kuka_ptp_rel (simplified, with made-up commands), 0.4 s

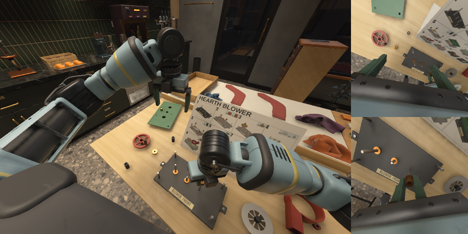R joints 96 14 -83 112 -107 99 65, 377 1 106, 1 0 -100, 50 -87 0, 21. L joints 111 31 -62 90 87 -116 58, 529 179 296, 0 0 -100, 0 -100 0, 110. Torso joints 423. Base. Camera 184 30 560, 71 27 -65, 36 -93 0

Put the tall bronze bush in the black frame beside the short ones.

R: PTP_REL {A1 -1.66, A2 0.10, A3 -1.53, A4 -1.23, A5 -1.85, A6 -1.51, A7 -1.00}
R: GRIP(0.0)
